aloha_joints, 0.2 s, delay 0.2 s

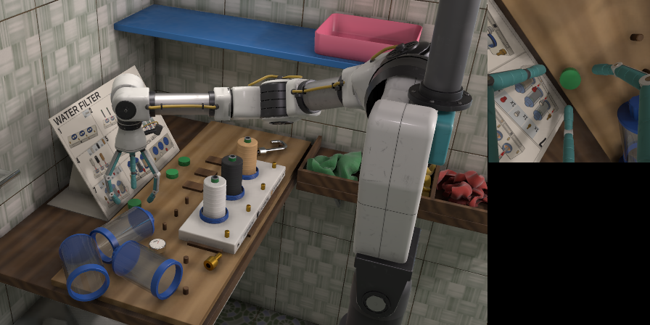R joints 57 31 -58 67 59 -90 -92, 680 -301 835, 0 0 -100, -50 87 0, 78, tips 0 -45 199, 40 23 200, -40 23 200. Torso joints 430. Base. Camera -25 841 1702, 29 -82 -50, -93 -36 5
[0.997, 0.547, -1.011, 1.174, 1.032, -1.576, -1.606, 0.45, 0.000, -0.045, 0.199, 0.040, 0.023, 0.200, -0.040, 0.023, 0.200, 0.430, 0.000, 0.000, 0.000]

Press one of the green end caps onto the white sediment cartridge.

[0.997, 0.546, -1.011, 1.174, 1.032, -1.575, -1.605, 0.45, 0.000, -0.046, 0.200, 0.040, 0.023, 0.199, -0.040, 0.023, 0.200, 0.430, 0.000, 0.000, 0.000]
